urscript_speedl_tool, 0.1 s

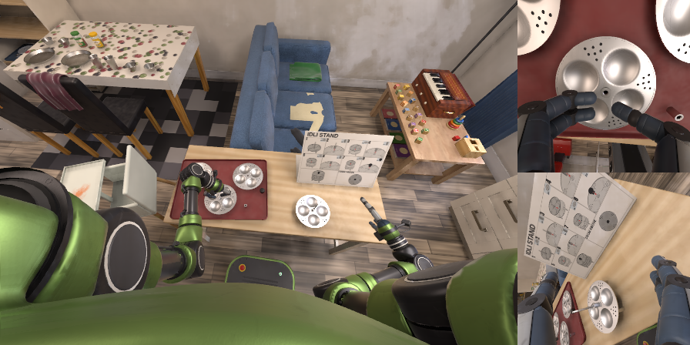R 472 795 251, -8 57 82, 55 71 -44, 126, tips 0 -75 146, 12 74 147, -12 74 147. L -206 915 376, 0 100 0, 100 0 -6, 19, tips 0 18 129, 12 -17 131, -12 -17 131. Base. Camera 971, 0 87 49, 100 0 0

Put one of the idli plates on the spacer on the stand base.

speedl(in_tool([0.000, 0.000, 0.000, 0.00, 0.00, 0.00]), a=5) # right
rq_move(0) # right
set_thumb([0.000, 0.000, 0.000]) # right
set_index([0.000, 0.000, 0.000]) # right
set_middle([0.000, 0.000, 0.000]) # right
speedl(in_tool([-0.002, 0.003, 0.065, 0.00, 0.00, 0.00]), a=5) # left
rq_move(217) # left
set_thumb([0.000, 0.000, 0.000]) # left
set_index([0.000, 0.000, 0.000]) # left
set_middle([0.000, 0.000, 0.000]) # left
set_base([0.000, 0.000, 0.00])
